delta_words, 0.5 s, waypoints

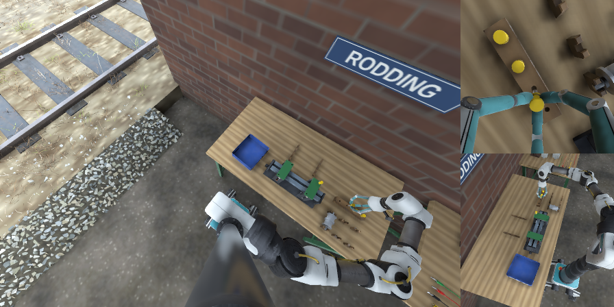R 771 1031 49, -7 100 1, -99 -7 13, 11, tips 0 -13 200, 10 5 200, -9 5 201. Base. Camera 1119, -1 93 36, 100 1 0

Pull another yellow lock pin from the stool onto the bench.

R right 2 tipright 1 close 11t500510498i488494496m511494495 B500500500
